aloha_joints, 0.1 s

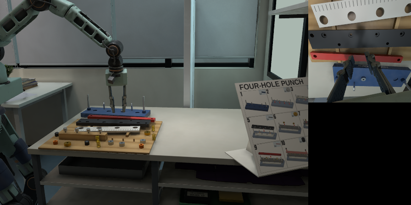R joints 15 50 11 83 2 49 78, 601 -32 90, 0 17 -99, -100 -4 0, 35. Torso joints 391. Base. Camera 684 -1317 439, 6 97 -25, 100 -7 -2
[0.260, 0.866, 0.186, 1.448, 0.037, 0.864, 1.367, 0.25, 0.391, 0.000, 0.000, 0.000]

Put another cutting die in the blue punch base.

[0.322, 0.874, 0.159, 1.421, -0.005, 0.896, 1.254, 0.25, 0.391, 0.000, 0.000, 0.000]
